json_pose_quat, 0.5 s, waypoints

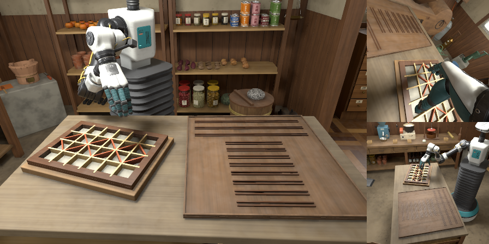R 513 -424 165, -6 4 -100, 96 -26 -7, 96, tips 15 -12 123, 21 103 125, 4 106 125, -12 107 122, -27 101 104. Base. Camera 1215 -811 531, -63 60 -50, 70 71 -3
{"arm": {"position": [0.513, -0.424, 0.165], "rotation": [0.033, -0.795, -0.605, 0.013], "gripper": 0.096, "thumb": [0.015, -0.012, 0.123], "index": [0.021, 0.103, 0.125], "middle": [0.004, 0.106, 0.125], "ring": [-0.012, 0.107, 0.122], "little": [-0.027, 0.101, 0.104]}, "base": [0.000, 0.000, 0.000]}

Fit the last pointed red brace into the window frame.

{"done": true}
